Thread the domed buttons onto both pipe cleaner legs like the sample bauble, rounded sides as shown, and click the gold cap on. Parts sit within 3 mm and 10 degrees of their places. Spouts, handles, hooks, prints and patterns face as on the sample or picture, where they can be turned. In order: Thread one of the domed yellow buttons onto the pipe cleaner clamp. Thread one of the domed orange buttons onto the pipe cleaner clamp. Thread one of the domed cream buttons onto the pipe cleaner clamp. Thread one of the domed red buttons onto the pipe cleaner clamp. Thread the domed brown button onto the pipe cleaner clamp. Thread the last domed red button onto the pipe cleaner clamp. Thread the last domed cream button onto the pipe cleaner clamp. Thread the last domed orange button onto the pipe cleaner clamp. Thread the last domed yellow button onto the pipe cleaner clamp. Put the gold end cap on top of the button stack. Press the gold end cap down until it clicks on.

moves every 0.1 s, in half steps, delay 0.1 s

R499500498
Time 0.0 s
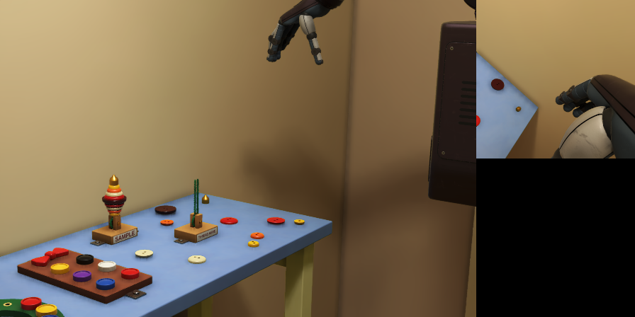C514 R527536591500600500417500555081t513490603i518589604m503590605r489590602l476588586e613501585

Rm500499500
Ri498500500m500484499r500491501l500498501
Ri496500500m500463488r500464495l502480506
Ri496500500m501454468r502447472l505455497
Rm502466464r502459456l506450473
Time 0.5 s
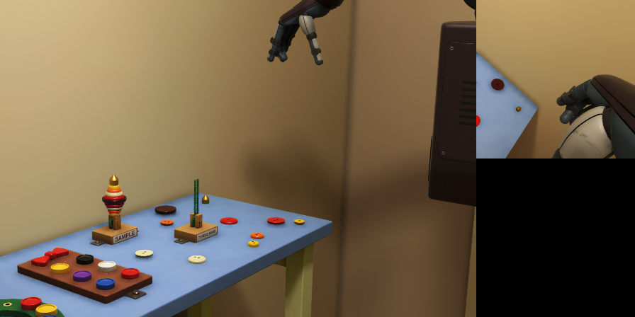C514 R527536591500600500417500555072t513490603i515589604m503560598r489563601l478574591e613501585

Rm501486475r502482464l503470461
Rl502491470
Rm500499495l500500487
Rt500501500i499498500m500500496r500501496
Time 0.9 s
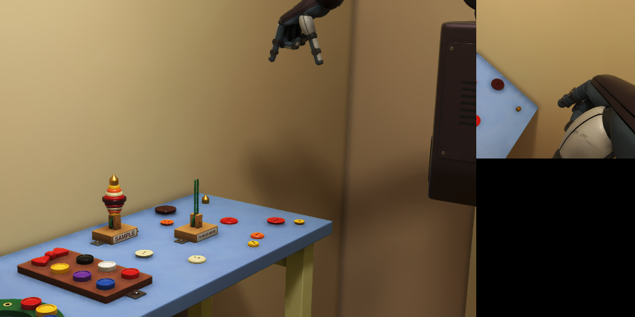C514 R527536591500600500417500555060t513489603i513588604m505537566r492533559l482532552e613501585

R502504495t500508501i499491499r500501497
R506514493498502501500t500512496i500488492
R510534492t500514490i500489489
R509556490497504503500t500512487i500491488
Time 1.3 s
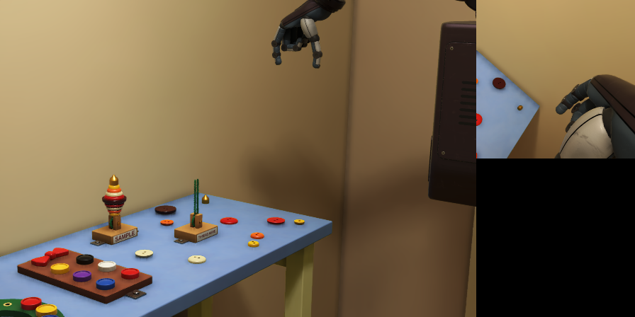C514 R528539590500600499417500556040t513503600i513573598m505537563r492534556l482532551e614503585

R511576489495504504500t500511490i500490493
R511590489495504504500t500511495i501490497
R511600489495504504500t501509499i501496500e514558514
R511602489495504504500t500505499i501493498m500500498r500500499l501501499e516562513
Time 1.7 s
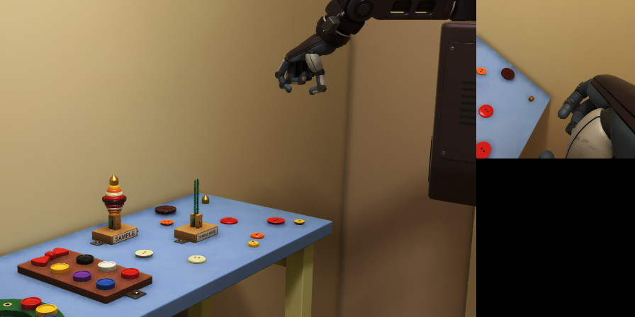C514 R530558588497600496419500558021t513516591i514562592m505537563r492534556l482532551e617513588

R510602492495504504500t500501500i500497500m500500499e510554509
R510602492495504504500i500498500e507546506
R507602491495504504500t501501500m500500501e505550507
R508602493495504504500t501503499i501496499e502546506
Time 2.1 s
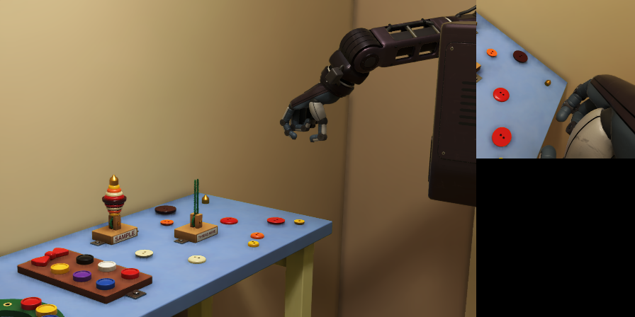C514 R532580586494599492421500561018t514518591i514559591m505537562r492534555l482533550e619524590

R507602495495504504500t501511497i502489496m500500498r500500498l500500498e491536504
R504600494495504504500t500501500i500501500m501500500r500500501l500499500e487534505
R504594494495504504500m500500501r500500501
R505582496495504504500i499506502l500500501
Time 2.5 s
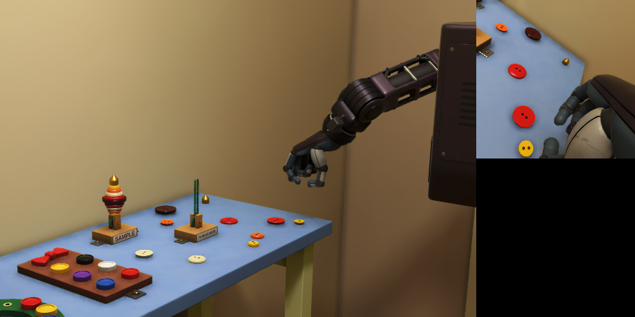C514 R533601585491599488423500563013t514522590i515557591m505537562r492534555l482532549e616532591

R503560497497504503500
R501538497497502503500
R500520500
hold
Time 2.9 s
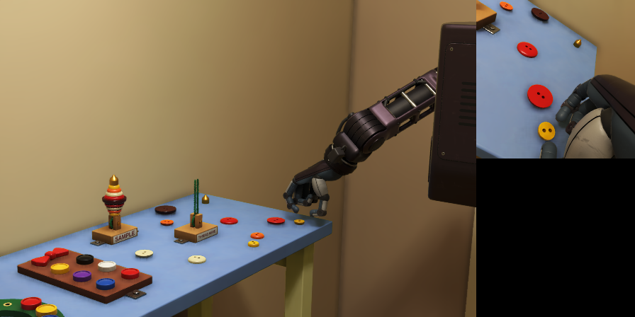C514 R533611585488598486423500564015t514520590i514559591m505537563r492534555l482533550e614535591

R499500498500502500500
R499498498
hold
R496500500
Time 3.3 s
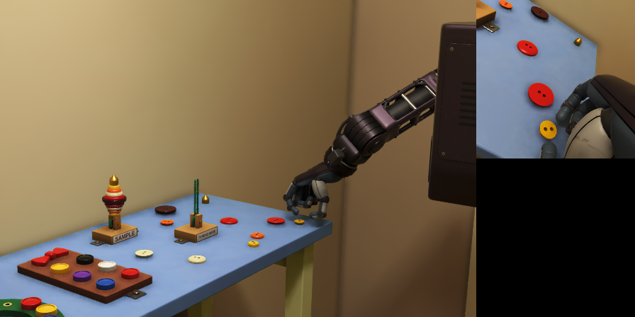C514 R533611585488598486424500565015t514520590i514559591m505537563r492534555l482533550e614536591

R490506502
R488510502
R492512501
R496512500
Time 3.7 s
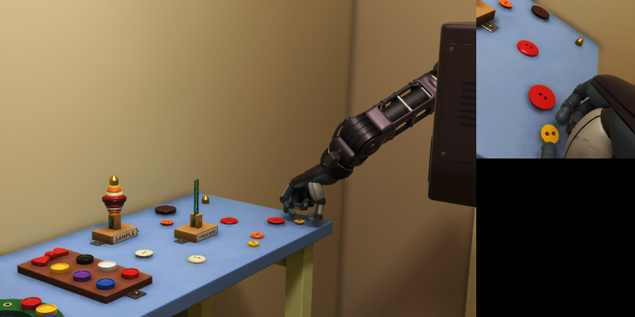C514 R531613586488598486424500565015t514520590i514559591m505537563r492534555l482533550e612536591

R499510498
R499506498
R499504498
R499504498
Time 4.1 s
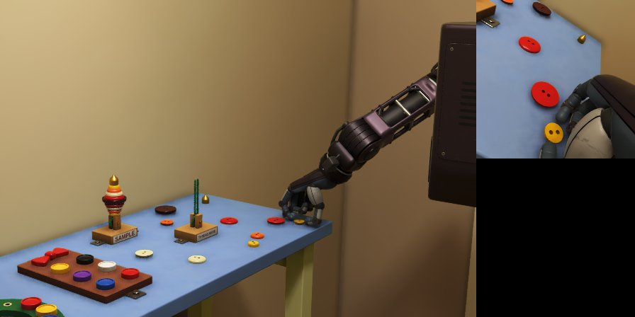C514 R531615586488598486424500565015t514520590i514559591m505537563r492534555l482533550e611538591

hold
R501502497
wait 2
R499500498t500499501
R499498498
R499494498
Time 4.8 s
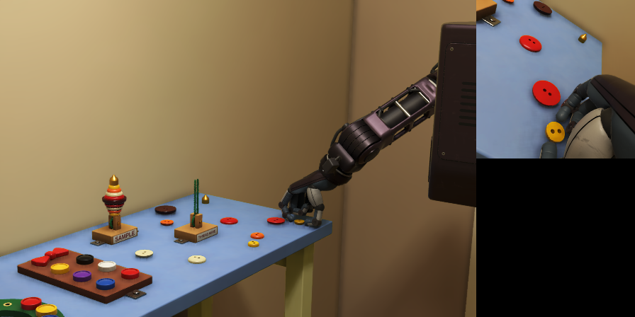C514 R531615586488598486424500565015t514520590i514559591m505537563r492534555l482533550e611538591

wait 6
R499498498
hold
hold
hold
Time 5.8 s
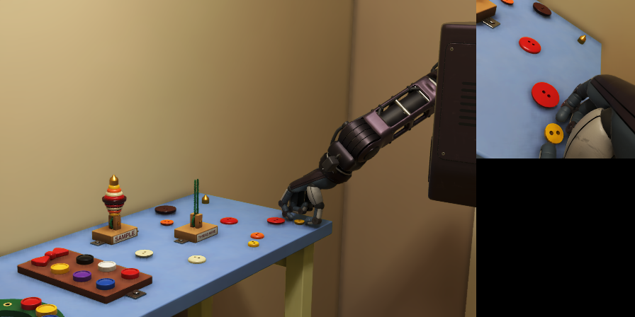C514 R531614585488598486424500565016t514520591i514559591m505537563r492534555l482533550e611538591

Rt500505499i500495500
hold
Ri500495500
Ri501495500
Ri501495500
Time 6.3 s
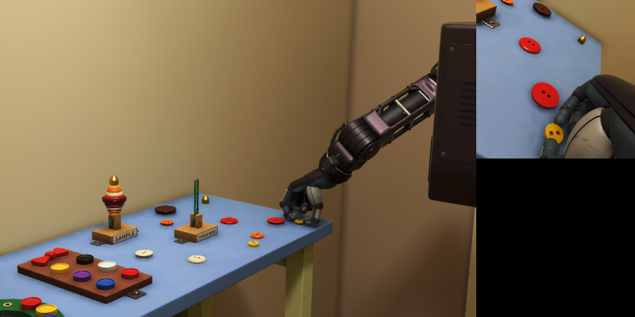C514 R531614585488598486424500565009t514524590i515554592m505537562r492534555l482533550e611538591

Rt500498501i500499500
Rt500501500i500498499m500500499r500500499
Rt500503499i500497498m500500497r500500497l500500498
R499496498500502500500
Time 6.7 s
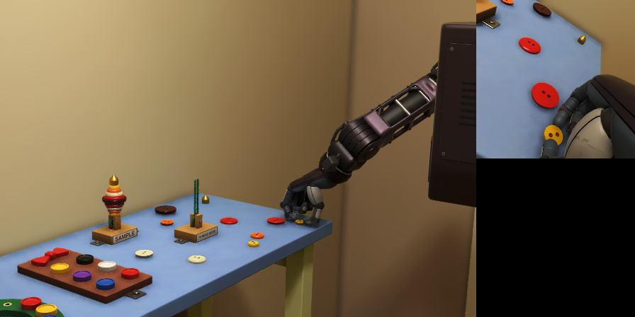C514 R531614585488598486424500565008t514524590i515552592m505537562r492534555l482533550e611537591

R499488496500506500500t501504498i501495498m500500497l501500498
R488474492500510500500t501503499i501496499m500500497r500500498l501501498
R471460485500516500500t500502499i500497499r500500498
R451450478500518500500i500497499r500501498
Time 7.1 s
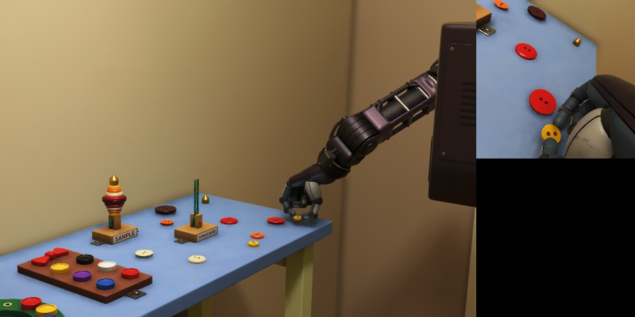C514 R528609584487598487429500570008t515524591i515552592m505537557r492534552l482534547e609536592

R436442473502520499500l500500499
R428440468502520499500
R422440466500520500500
R422442466500520500500
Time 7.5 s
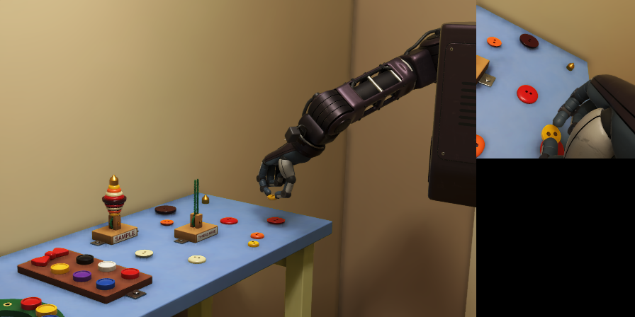C514 R516599579486598489439500579008t514524591i515552592m505537557r492535550l482534546e597533592

R419444463500520500500t500503499i501496498e401466478
R417450461500520500500m500500499e398450469
R415454462500520500500t500504498i501495498m500500498r500501499l500501499e395436455
R420464464500520500500t500503498r500501498e402436446
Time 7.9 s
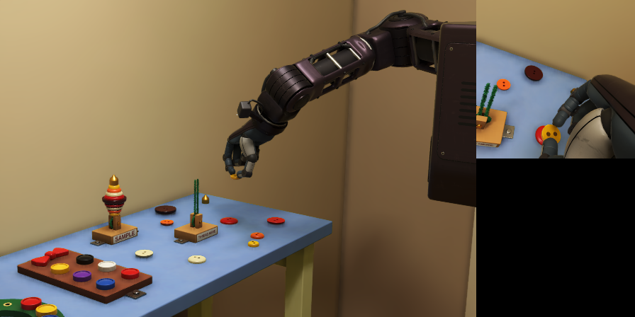C514 R498587572484598491451501587008t514524591i515552592m505537557r492535550l482534546e577526588

R430478469503520501500i500496498l500500499e417456446
R445490474503518501500t500502499e432476451
R463502482500514500500i501497499m500500501r500499501l500499501e454488464
R481504490500508500500e475496480
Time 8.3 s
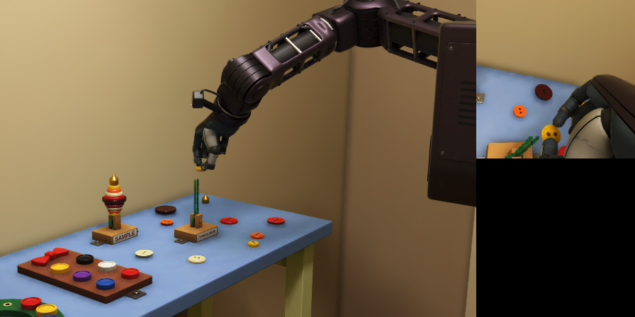C514 R484584566483598493464500593008t514524591i515552592m505537555r492535549l482534544e558516577

R494502496e491498493
hold
hold
hold
R501504497
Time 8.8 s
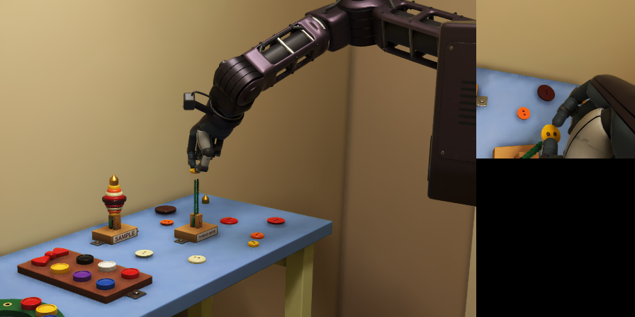C514 R483585566483598494466500594008t514524591i515552592m505537556r492535550l482534545e555515574

R503508497
R503510497500498500500
R503510497
R501510497500498500500
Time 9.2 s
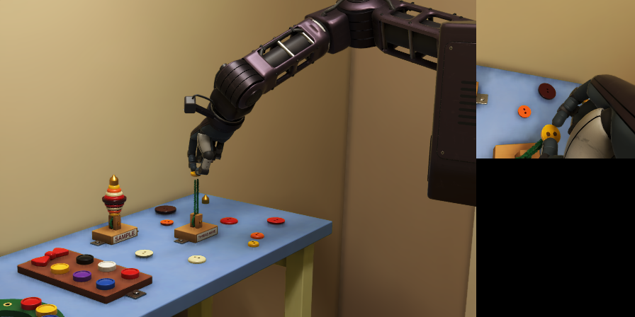C514 R483586566483598494465500594008t514524591i515552592m505537556r492535550l482534545e555516574

R501510497
R501512497
R501514497
R499520498
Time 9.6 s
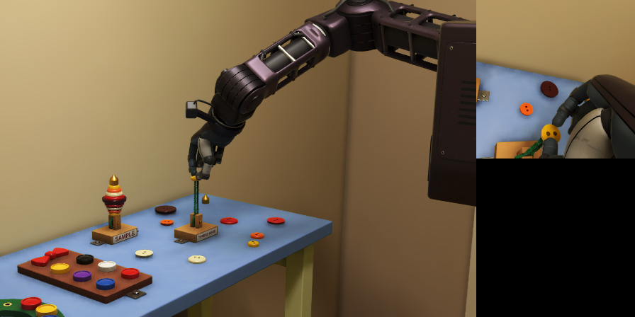C514 R483588566483598493464500593008t514524591i515552592m505537556r492535550l482534545e555518575

R499524498t500503499i500496498
R499530498i500495498l501501499
R501538497t500504498m500501499r500501499
R501542497t500505498i501494497m500501498r500501498l500501499
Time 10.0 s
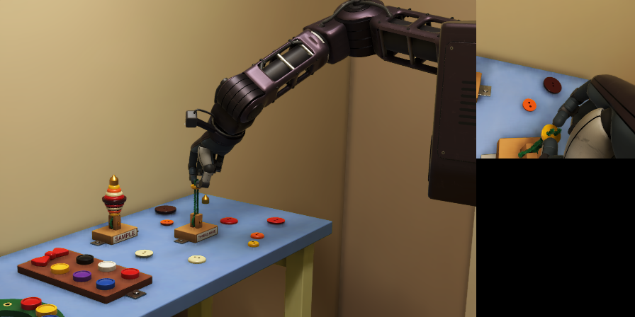C514 R483593566483598493464500593008t514524591i515552592m505537556r492535550l482534545e554521575

R499542498l500501499e492522497
R499540498m500500498l500500499e492518495
R501534497r499501499l500500499
R499526498
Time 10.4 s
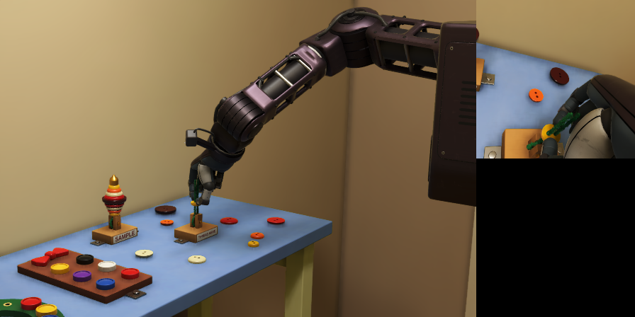C514 R483600566483598493464500593008t515524591i515552591m505538554r492535548l482535544e552525574

R499518498
hold
hold
Rt500504499i501496499
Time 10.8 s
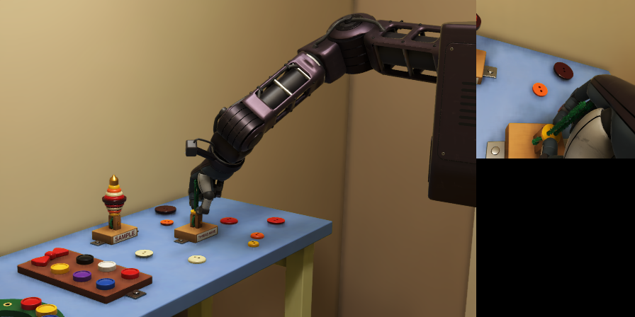C514 R483604566483598493464500593008t515524591i515552591m505538553r491536548l482535543e551527574

R499502498t500501500i500499500
R499494498500498500500t500499500i500501500
R499484498500494500500t500496501i500503500
R501464497500488500500t499494500i499506500
R499444496500486500500t499495500i499508500m500499504r500499503l500500501
R488428496500484500500m500500505l501498505e514452503
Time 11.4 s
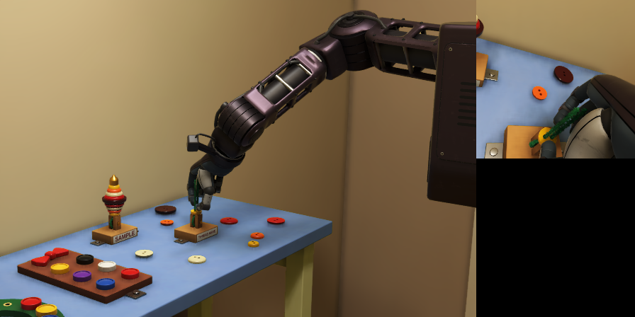C514 R483599566483598492459500591015t514519591i514556591m505537553r491536548l482535543e554523575

R473424497500484500500m500500505r500498505l500499503
R446442506500484500500m500500505r500500503
R430472518500484500500i500501500r500500502l500500501
R444516539500484500500m500500503r500500502
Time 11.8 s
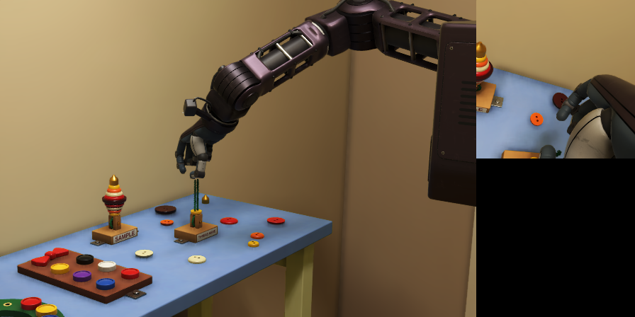C514 R477586566484598490450500587019t514518591i514561591m505537559r491534552l481534547e554517574

R469550553501484502500
R491574555501484502500l500500501e499552509
R502582544503484501500r500500501l500500501e505550509
R504580528503484501500l500500501e502552506
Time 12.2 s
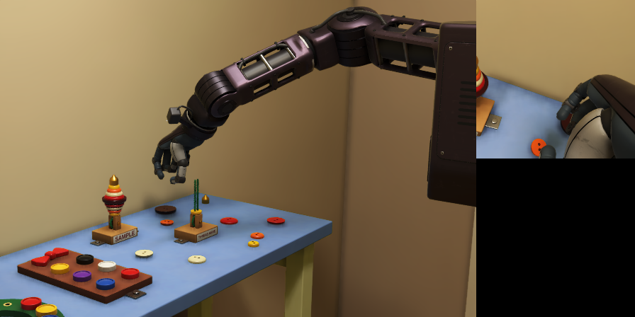C514 R469594576486598488440501580019t513518591i514561591m505537562r491534554l482533548e552525574

R501568515500486500500l501500501e502542499
R500548506500488500500r500499501
R499530503501490502500
R500514500l500500501
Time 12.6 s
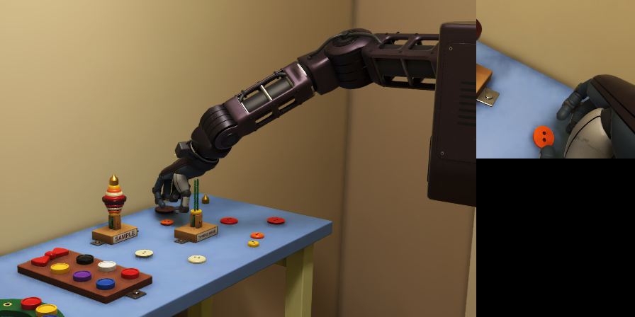C514 R469609580487598487432501573019t513518591i514561591m505537562r491534555l482533549e551535574

R502502499500498500500
R501498497
hold
hold
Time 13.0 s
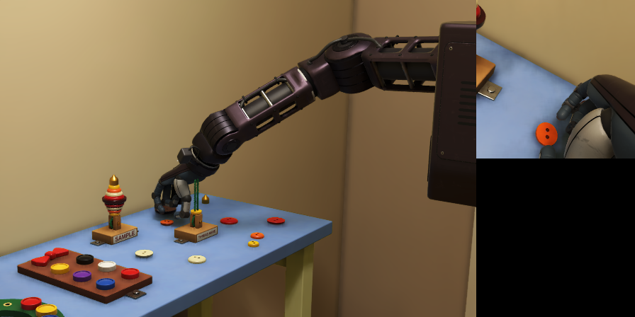C514 R469611580487598487430500571019t513518591i514561591m505537562r491534556l482533550e552536574

hold
R497504499
R494508500
R494510500
R496510500
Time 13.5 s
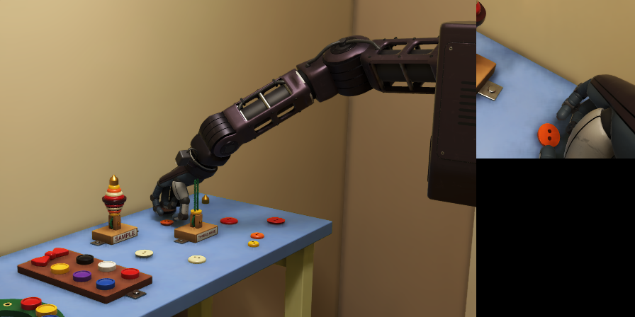C514 R468612581487598487430500571019t513518591i514561591m505537562r491534556l482533550e551537573

R497510499
R499508498
R501504497
R501502497
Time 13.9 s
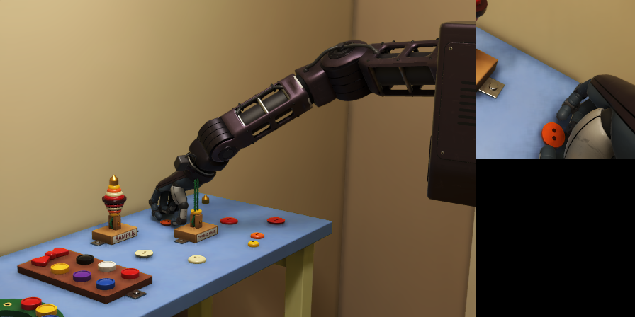C514 R468614581487598487430500571019t513518591i514561591m505537562r491534556l482533550e550539572

hold
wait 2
Rt501505499i500495500
hold
Rt501504500i501495500
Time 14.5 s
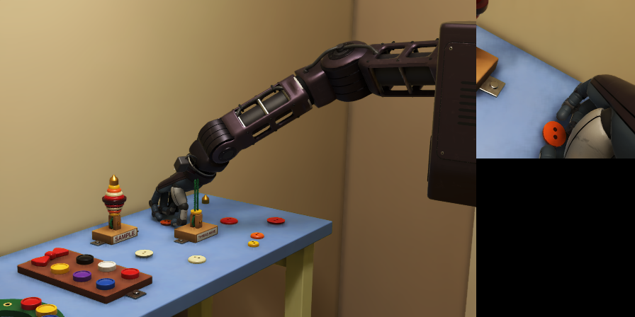C514 R468614581487598487430500571015t514520590i514559591m505537562r491534556l482533550e550539572

Ri500495500
Rt500501500i500495500
Rt499498499i500499499
Rt500502498i501497498m500500498r500500498l501500499
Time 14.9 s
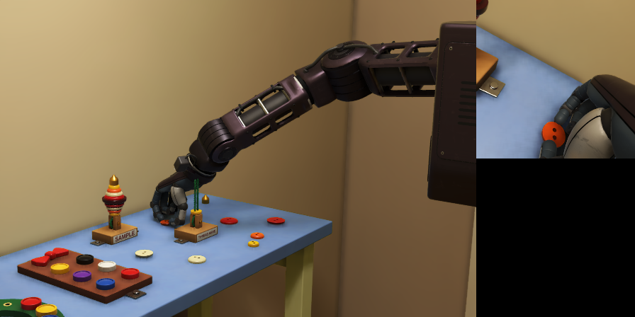C514 R468614581487598487430500571012t515522591i514555592m505537562r491534556l482533550e550539572

Rm500500497l501500498
R500496500500496500500t501505499i501496499r500500497
R500492500500490500500i500495499m500500497l500500498
R501486497501482502500i500494498r500500498l500500498
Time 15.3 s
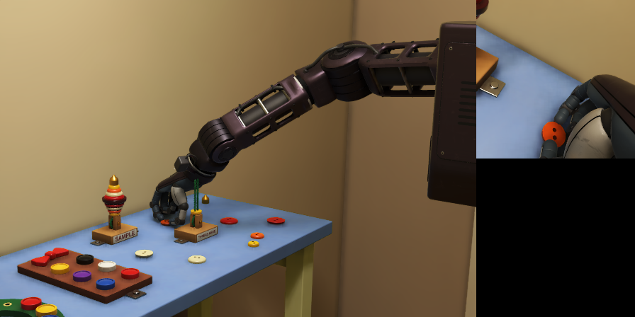C514 R468614581487598487429500570011t515522590i515555591m505537560r491533554l482533548e550539572

R502478495500472500500t500505498m500500497r500500498
R504468494500466500500i501494498r500500498l501500498
R506460493500464500500
R507458491500464500500m500500498r500500498l500500498e517476515
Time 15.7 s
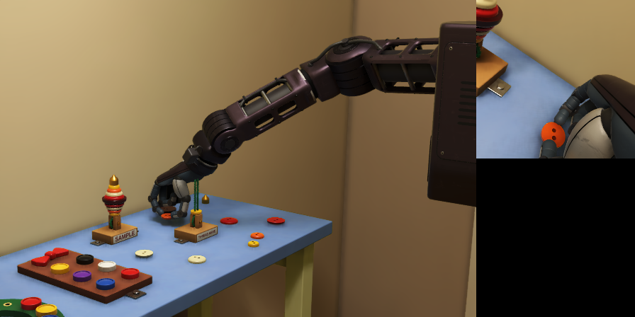C514 R468610581490598485417500556011t515522591i514555592m505537556r491533551l482533546e553537575

R508456488500464500500
R509456486500464500500
R511456485500462500500m500501498r500501498l500501499
R515460483502462499500
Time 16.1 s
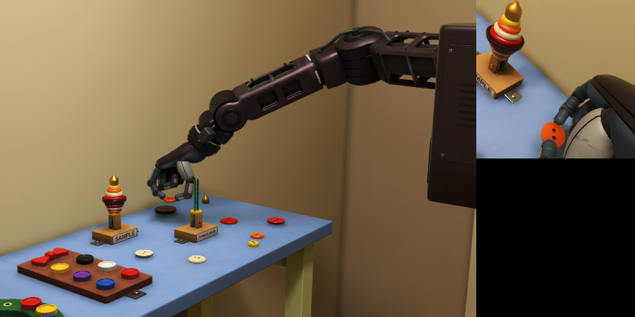C514 R470601578494598482405500533011t515522591i514555592m505537555r492533549l482533544e557533578

R516462481500462500500
R518462480500462500500
R517464478500464500500
R519464476500464500500
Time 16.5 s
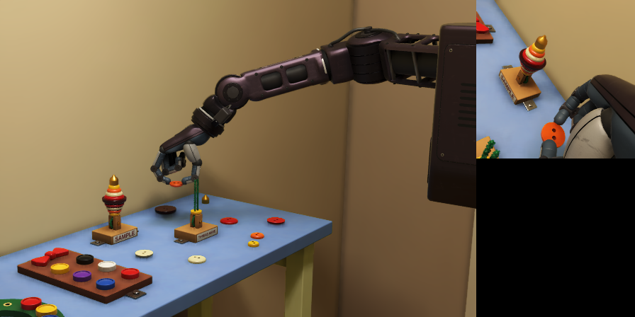C514 R473593575499598482400500506012t515522591i514555592m505538553r492534548l482534543e562533581

R520468475500464500500e508496505
R522470474500462500500e507494506
R525476471500464500500
R525486471500464500500
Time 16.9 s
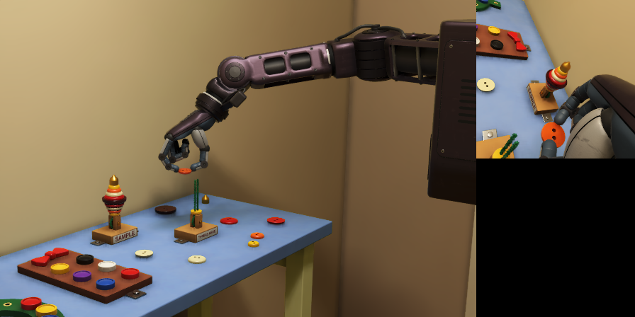C514 R478586570504598482402500479012t515522591i514555592m505538553r492534548l482534543e564532582

R522494474500464500500
R514506482500468500500
R508510486502474499500
R503506492499482498500
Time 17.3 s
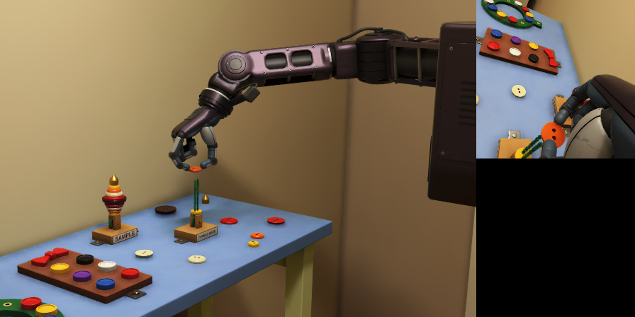C514 R482585565508598484411499455012t515522591i514555592m505538553r492534548l482534543e564535583

R502502495499492498500
hold
hold
hold
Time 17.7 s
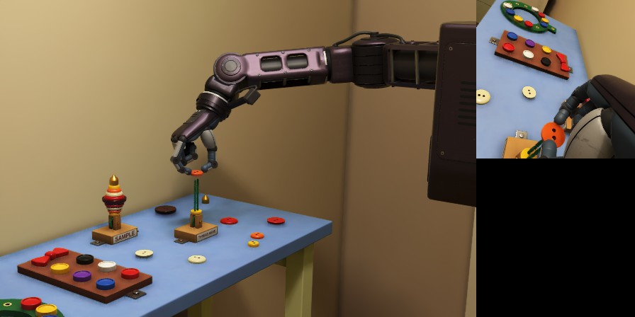C514 R483586565510598484415500448012t515522591i514555592m505538553r492534548l482534543e563536582

R501504497500492500500
R501510497500486500500
R499512498500488500500
R499510498
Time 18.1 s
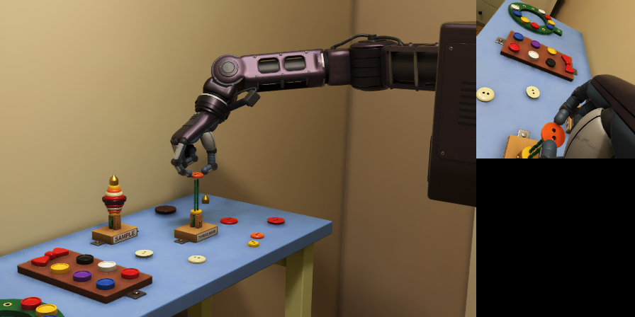C514 R483587565511598484418500443012t515522591i514555592m505538553r492534548l482534543e561537581

R501512497
R501514497
R499520498
R499524498
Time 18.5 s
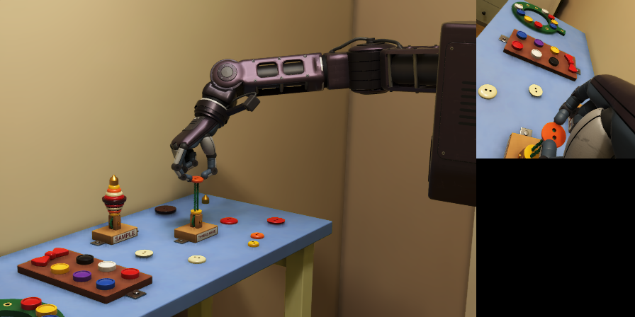C514 R483589565511598485419500442012t515522591i515555592m505538553r492534548l482534543e561539580

R499530498
R499536498
R499540498e496514495
R501542497
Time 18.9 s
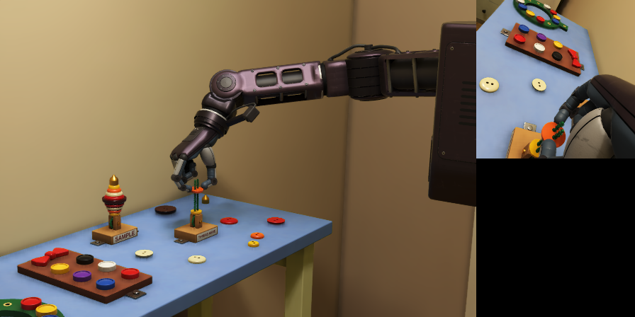C514 R483595565511598484419500442012t515522590i515555592m505538553r492534548l482534543e560542580

R501538497
R499534498
R499526498
R501520497
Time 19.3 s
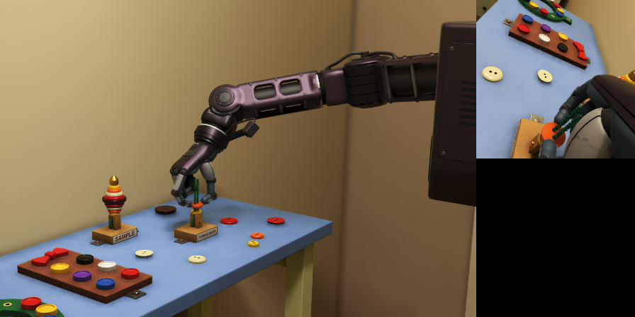C514 R483601565511598485419500442012t515522590i515555592m505538553r492534548l482534543e559544579

Rt498504498r500501499l500501499
hold
hold
Rt499502499i500497499
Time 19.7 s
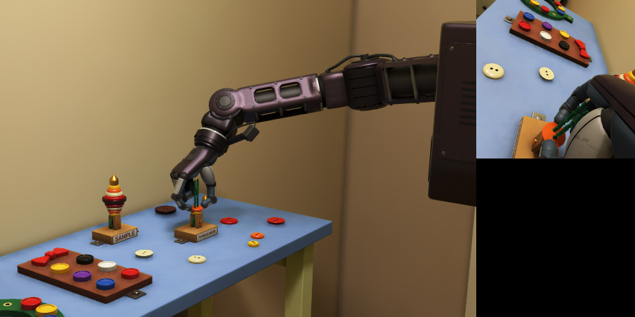C514 R483602565510598485419500442012t515522590i514555592m505538553r492535547l481535543e559546578

R499502498t501500500i500499500r500499500l500499501
R499494498502504499500t500498500i500502500
R501482497502510499500t500495501i500504500
R501458497500518500500t499492500i499509500m500499502r500500502l500500501
R502440493500522500500t499495500m500499506r500501504l501498502
